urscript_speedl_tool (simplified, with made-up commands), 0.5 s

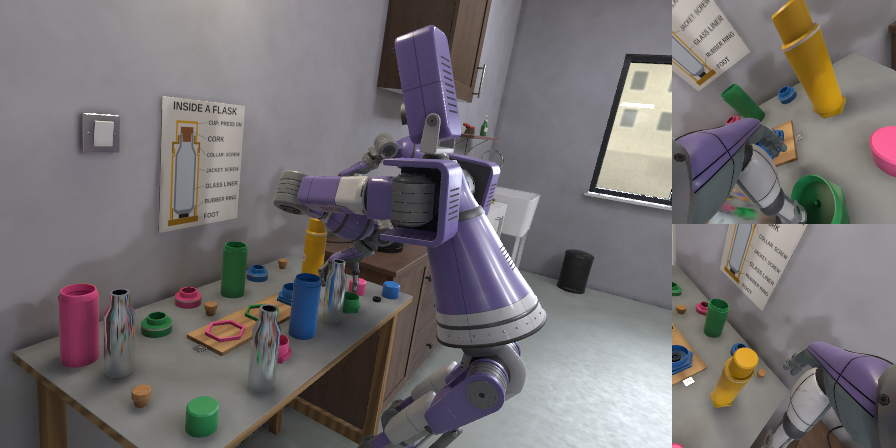R 73 275 1464, 0 100 0, -97 0 24, 96, tips 15 -11 123, 24 105 124, 6 106 125, -10 40 66. L 73 497 1225, 0 100 0, 97 0 -26, 77, tips 15 0 124, 23 -93 125, 6 -93 125, -10 -40 66. Base. Camera 571, 3 24 97, 99 -13 0

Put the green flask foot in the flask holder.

right: speedl(in_tool([0.000, 0.000, 0.000, 0.00, 0.00, 0.00]), a=5)
right: rq_move(0)
right: set_thumb([0.000, 0.000, 0.000])
right: set_index([0.000, 0.000, 0.000])
right: set_middle([0.000, 0.000, 0.000])
right: set_ring([0.000, 0.000, 0.000])
left: speedl(in_tool([0.020, 0.054, 0.004, 0.00, 0.00, 0.52]), a=5)
left: rq_move(50)
left: set_thumb([0.000, 0.000, 0.000])
left: set_index([0.000, 0.000, 0.000])
left: set_middle([0.000, 0.000, 0.000])
left: set_ring([0.000, 0.000, 0.000])
set_base([0.000, 0.000, 0.000])
